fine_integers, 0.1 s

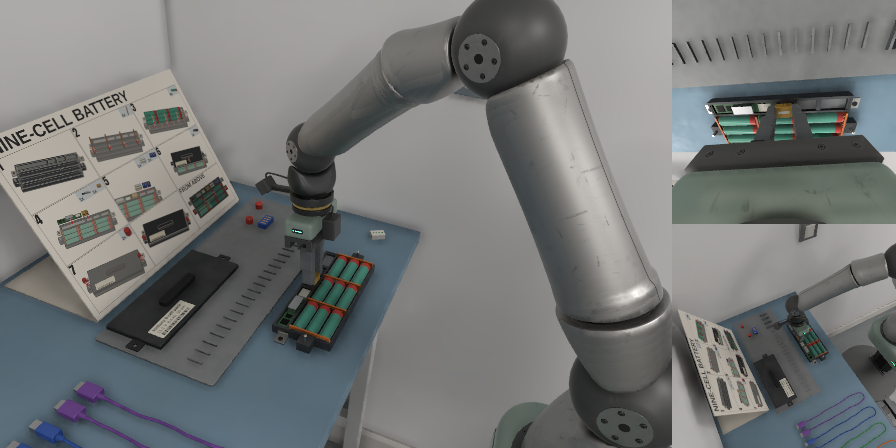R 481 -179 837, -9 7 -99, 0 -100 -7, 23. Camera 229 459 1379, 27 -80 -54, -93 -37 8
48061,-17888,83686,-30694,-85,1383,2282

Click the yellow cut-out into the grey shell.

48086,-17981,83363,-30691,-83,1378,1381
